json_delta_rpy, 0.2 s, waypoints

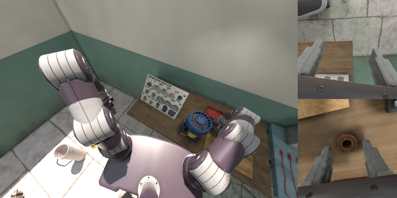R 457 -448 40, 0 0 -100, 28 96 0, 52. L 267 375 298, 0 1 -100, 47 88 1, 80. Base. Camera 12 19 917, 55 16 -82, 27 -96 0

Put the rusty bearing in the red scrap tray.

{"right": {"position": {"x": -2.0, "y": 0.1, "z": -11.5}}, "left": {"position": {"x": 0.1, "y": 0.0, "z": 0.0}}}
